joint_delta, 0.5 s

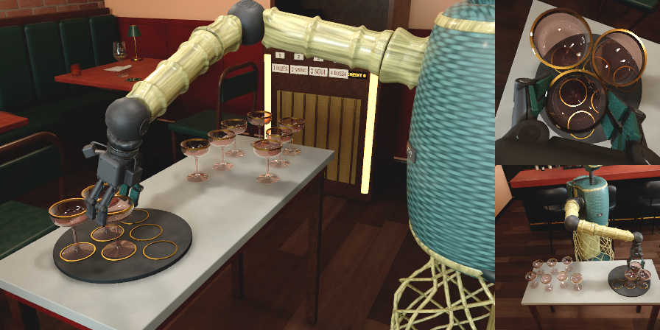R joints 103 24 67 94 81 74 98, 836 -26 127, 30 -14 -94, -43 -90 0, 89. Torso joints 603. Base. Camera 464 916 621, 7 -92 -38, -100 -6 -2

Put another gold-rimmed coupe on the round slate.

R496499498499496497502494 B500500500
